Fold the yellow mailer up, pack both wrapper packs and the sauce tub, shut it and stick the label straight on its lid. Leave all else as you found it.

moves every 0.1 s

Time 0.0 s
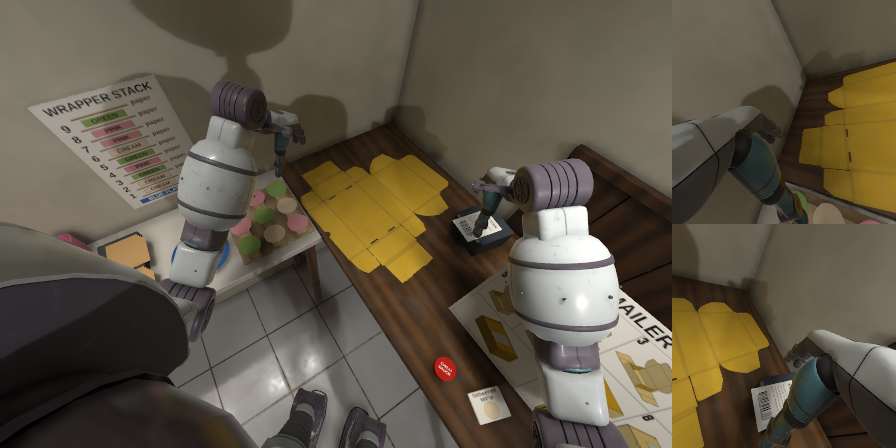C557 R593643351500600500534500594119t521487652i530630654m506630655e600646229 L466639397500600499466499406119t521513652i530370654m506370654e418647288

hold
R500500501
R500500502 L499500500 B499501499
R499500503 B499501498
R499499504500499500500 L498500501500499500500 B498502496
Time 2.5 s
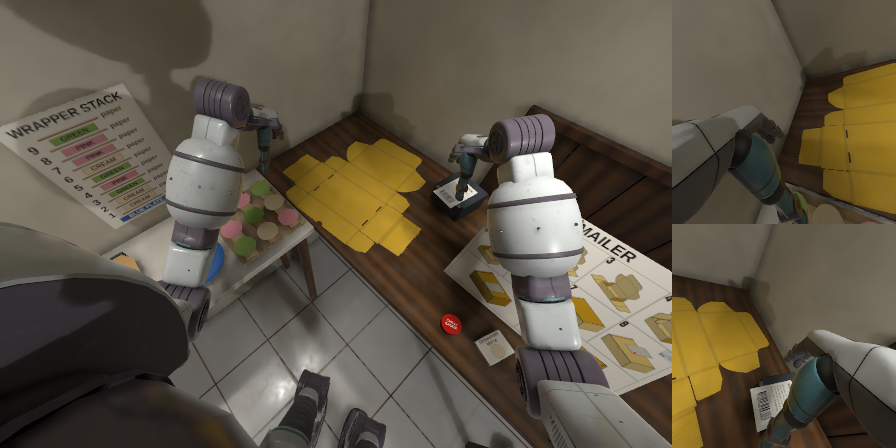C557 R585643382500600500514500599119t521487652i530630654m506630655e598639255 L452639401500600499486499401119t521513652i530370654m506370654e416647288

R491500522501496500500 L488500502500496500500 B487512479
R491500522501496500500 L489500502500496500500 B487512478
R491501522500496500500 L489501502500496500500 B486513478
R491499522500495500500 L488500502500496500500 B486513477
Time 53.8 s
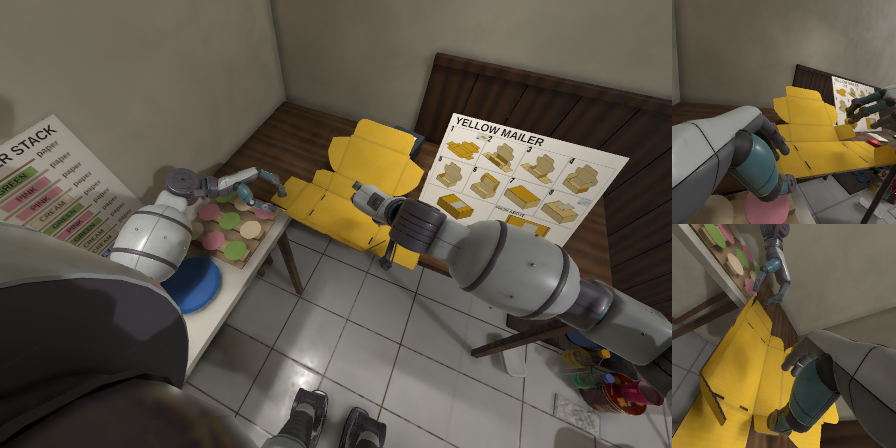C557 R526652358528581551423487563074t521511654i530606655m506606654e630610257 L453668378571566478451525416034t521469653i530414655m506415654e385642258

R466517510504492491500
R464531511502495494500
R470543510
R481540506e479519503
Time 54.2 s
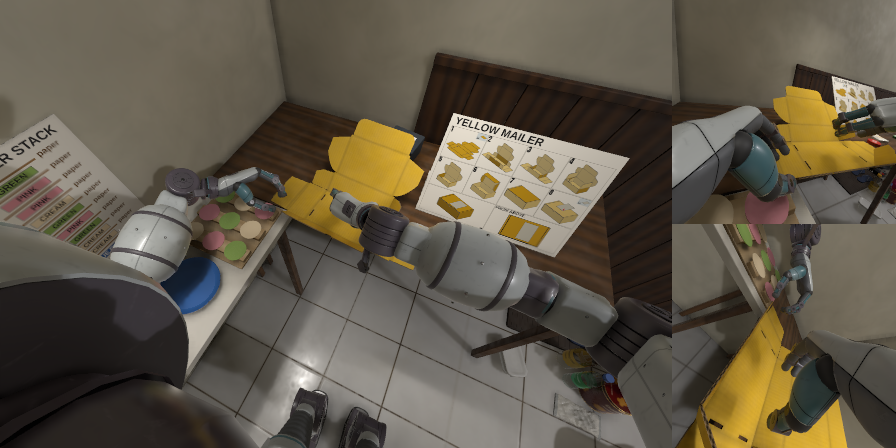C557 R513663363532576556417493556074t521511654i530606655m506606654e619616264 L453668378572566478451525416034t521469653i530414655m506415654e385642258

R492523503e491509500
Re499501500
R500500499
hold
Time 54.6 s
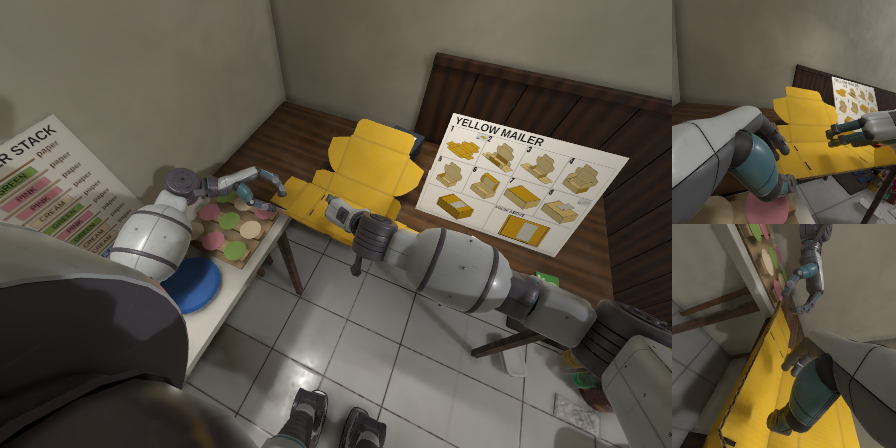C557 R511668364532576557417493556074t521511654i530606655m506606654e616619265 L453668378572566478451525416034t521469653i530414655m506415654e385642259

hold
hold
L500500501
R500500501 L501500502 B499498501
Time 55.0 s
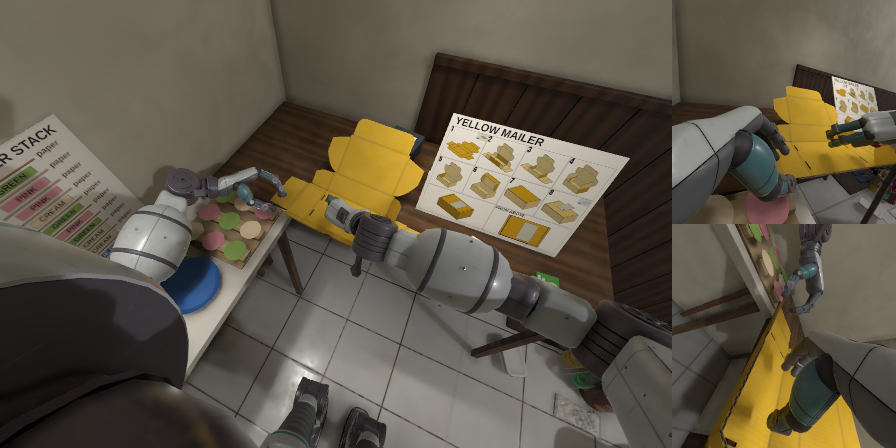C557 R511668363531576556417493556074t521511654i530606655m506606654e616619265 L453668378572566478451525416034t521469653i530414655m506415654e385642259

R500500503 L500500503 B499497502
R500500504 L500500504 B498495503
R500500505500501500500 L500500506500501500500 B497493504
R499500506 L500500509 B496491506
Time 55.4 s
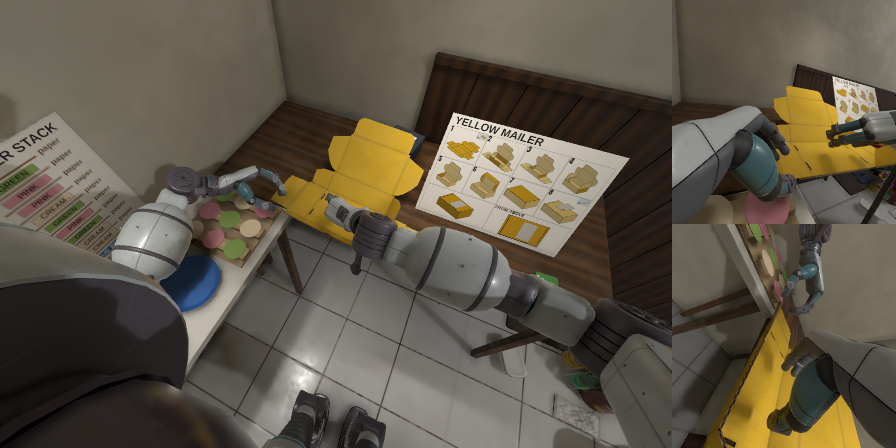C557 R510668365532576556418493556074t521511654i530606655m506606654e616619265 L453668379572566477451525416034t521469653i530414655m506415654e386642260

R498500506500501500500 L499499510500502500500 B496490507
R498500507500501500500 L499499510 B495489507
R498500508500502500500 L499500512500502500500 B495487508
R498499509500502500500 L499501513 B494486509
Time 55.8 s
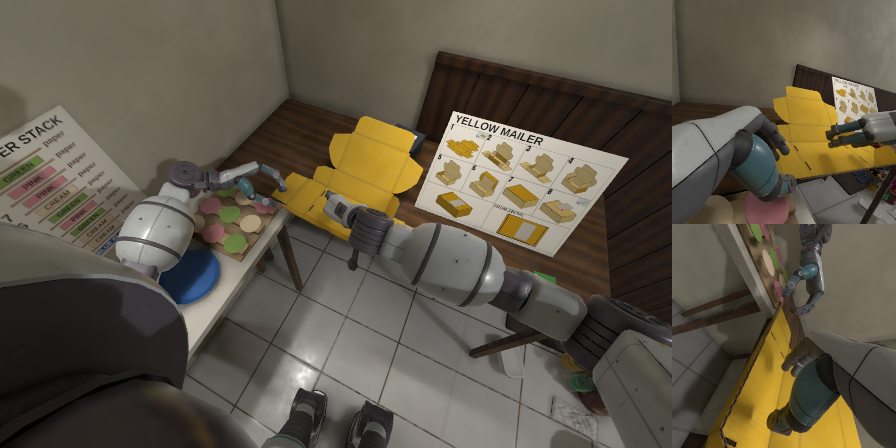C557 R510668368533576555419493558074t521511654i530606655m506606654e614619267 L453668384571566476449525418034t521469653i530414655m506415654e387641266

R498499510500502500500 L499500514500502500500 B494485510
R498500511500502500500 L500500514 B494485510
R498500511500502500500 L499500515500502501500 B494484510
R498500511500502500500 L499500516500502501500 B493484510
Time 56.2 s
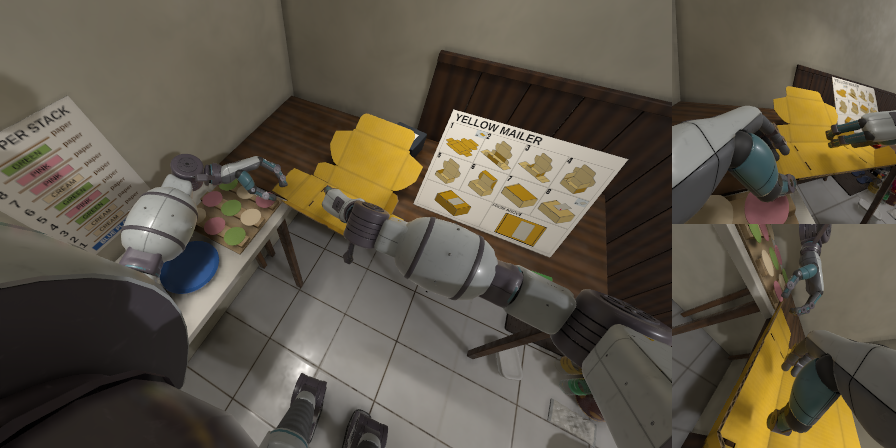C557 R509668372534577554420493560074t521511654i530606655m506606654e610620270 L452668389570566474447524419034t521469653i530414655m506415654e388640273

R498500511500502500500 L499499516 B493484510
R498500510500502500500 L500500514500502500500 B493484510
R498500510500502500500 L499499514 B494484510
R498500510 L499500515500502500500 B494484510
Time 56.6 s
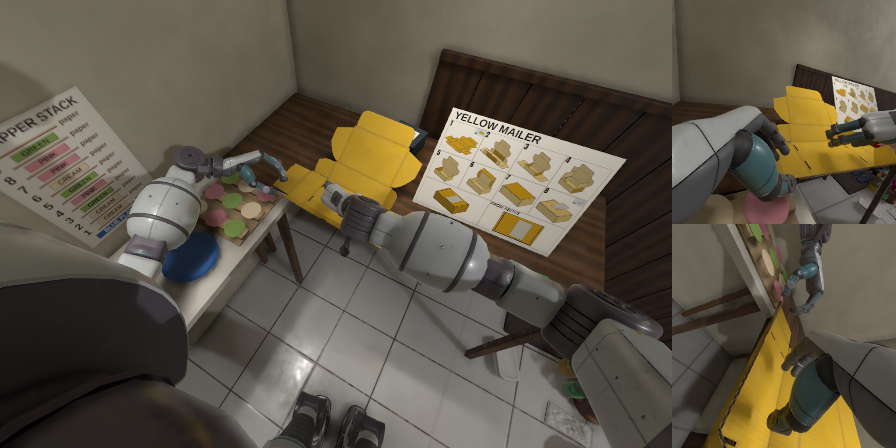C557 R508668376536577553422493563074t521511654i530606655m506606654e607620272 L452668395570566472445524420034t521469653i530414655m506415654e390639281

R498500510500502501500 L500500514 B494485510
R499500510 L501500513500502500500 B494486509
R499500508500502500500 L500500511 B495488508
R498499508 L499499511501501500500 B495489507
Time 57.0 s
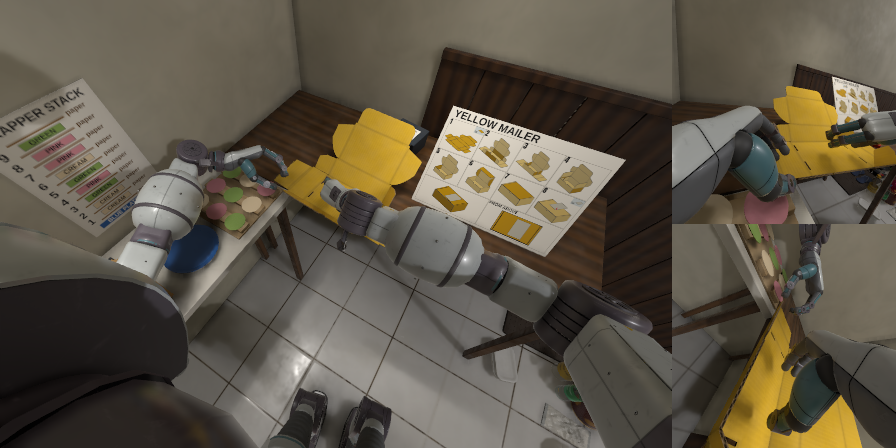C557 R508668380537577552424493564074t521511654i530606655m506606654e605620274 L452668401569566470443525422034t521469653i530414655m506415654e391637287

R498500507500501500500 L499501510500501501500 B496490506
R499501506 L500501508500501501500 B496491505
R500500504501501500500 L501500506 B497493504
R500500503 L501500504500501500500 B498495503
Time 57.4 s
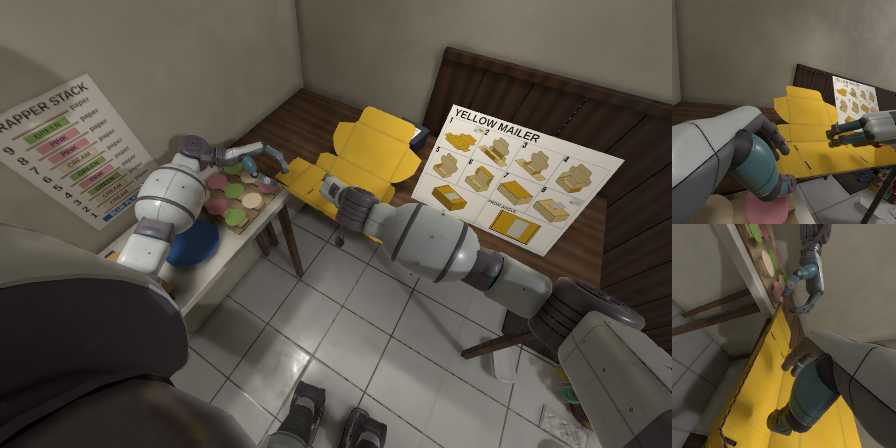C557 R507668382538577552425493565074t521511654i530606655m506606654e603620275 L452668404568566469442524423034t521469653i530414655m506415654e393636291

R499500502 L499500503
Re500496503 B500499501
hold
L500500500
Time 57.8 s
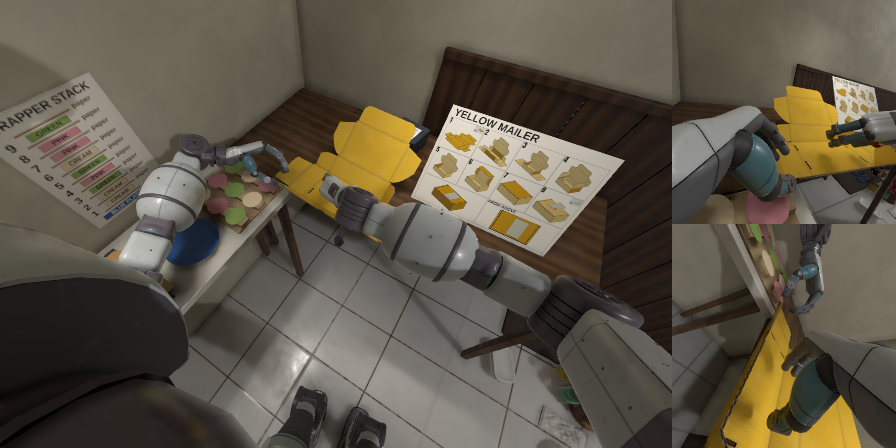C557 R507668383538576552425492565074t521511654i530606655m506606654e603620276 L452668404568566469441524423034t521469653i530414655m506415654e393635292

hold
hold
hold
hold
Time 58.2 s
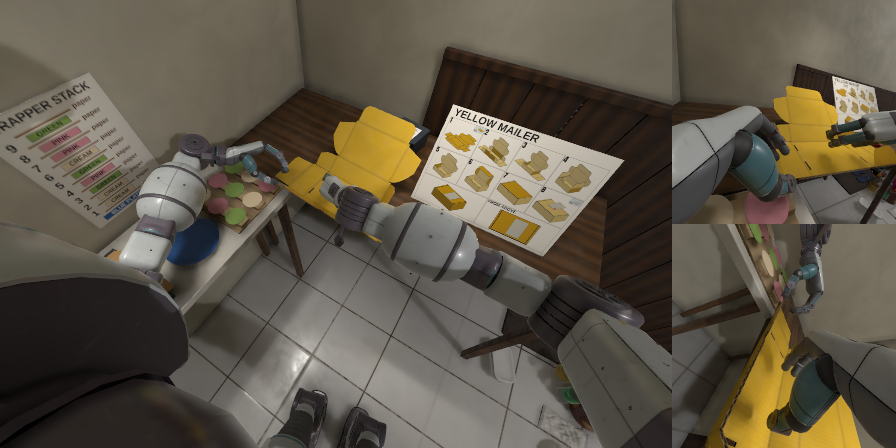C557 R507668383538576552425492565074t521511654i530606655m506606654e603620276 L452668405568566469441524423034t521469653i530414655m506415654e393635292

R499511500
R498520500 L501500499
R498523499499500500500 L507503494502500498500
R498516500 L514506487504500497500
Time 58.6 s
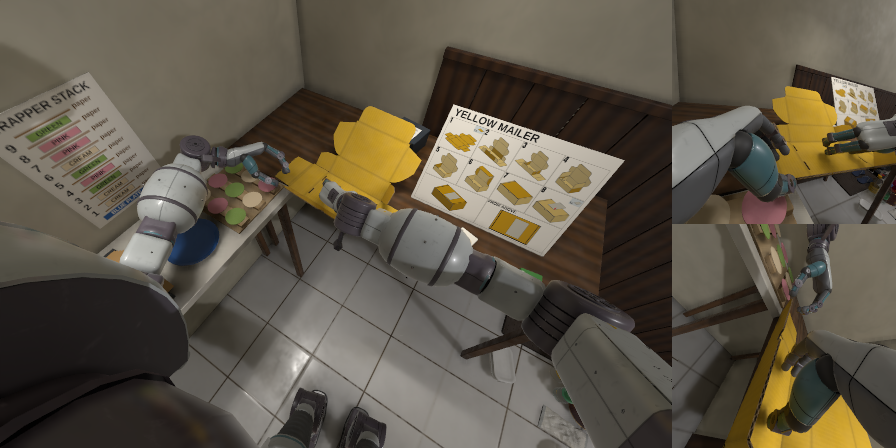C557 R507675383538577552425493566074t521511654i530606655m506606654e601622275 L454669403569565470441526423034t521469653i530414655m506415654e394636291

R500514500 L523512481504500497500
R500513499 L527513481
Rt503500500 L520510487
R502511500i502500500 L508504496
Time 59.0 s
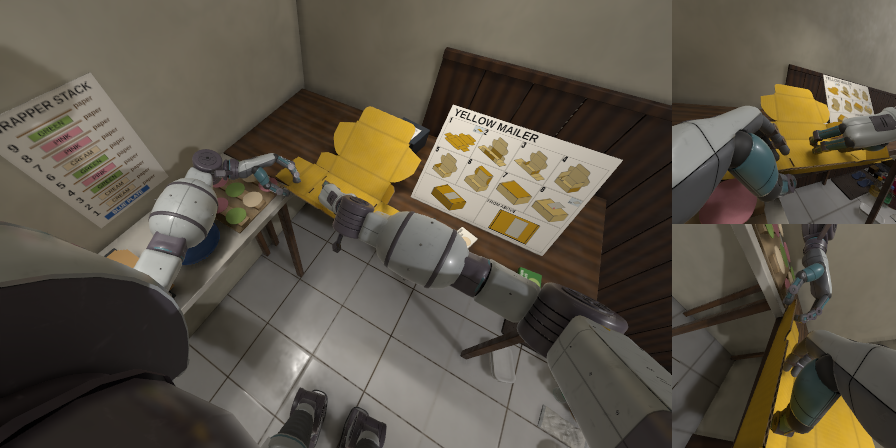C557 R506677384538576552425492566074t517511653i528606655m506606654e600624275 L462673397570565472442530424034t521470653i530414655m506415654e397641285

Rt506499500
Rt507499500i503500500 L500501502
Rt508500500
Rt509501500i504501500
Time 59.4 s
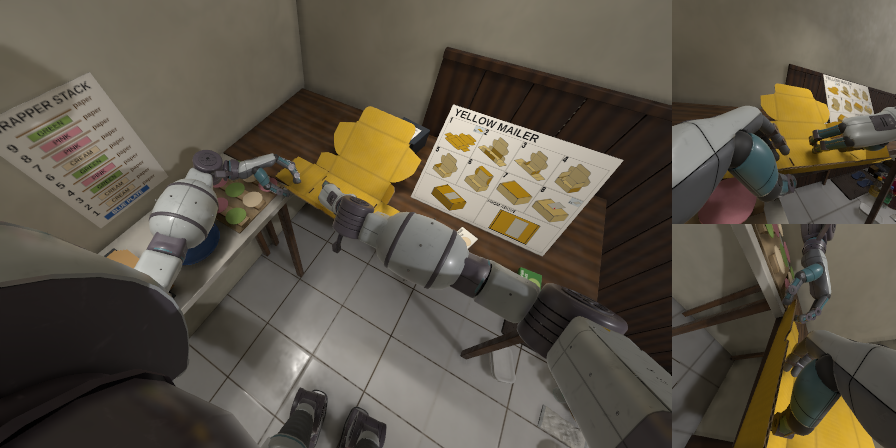C557 R506677384538576553425492566075t517510652i527606654m506606654e600624275 L462673397570565471442529424034t521470653i530414655m506415654e397641284

Rt510501501
Rt511501501i505500500 L500499504
Rt512501501
Rt512501501i505500501
R502510500t513501501
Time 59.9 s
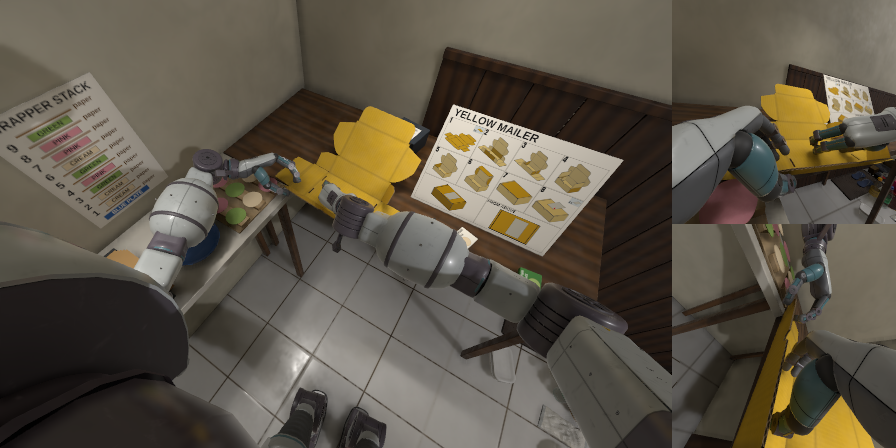C557 R506677384538576552425492566075t518510653i529606654m506606654e600624275 L462673398570565471442529424034t521470653i530414655m506415654e397641285

Rt513501501i505500501
Rt513501501
Rt514501501 L503498506
L510496513
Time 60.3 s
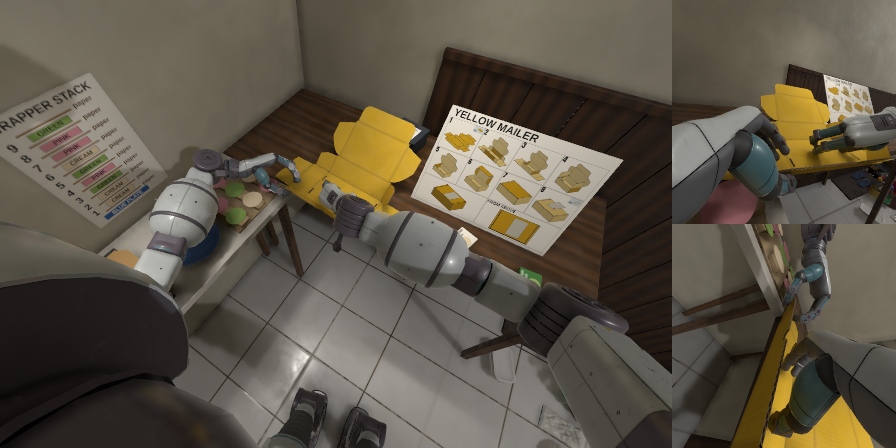C557 R506677384538576553425492566075t519510653i530606655m506606654e600624275 L462673398570565471442529424034t521470653i530414655m506415654e398641285

Ri504500500 L515494518498501498500
Rt514501500 L517494518495503493500
R501511499 L517494514493503491500
R501511499t514501500 L521493508495502493500
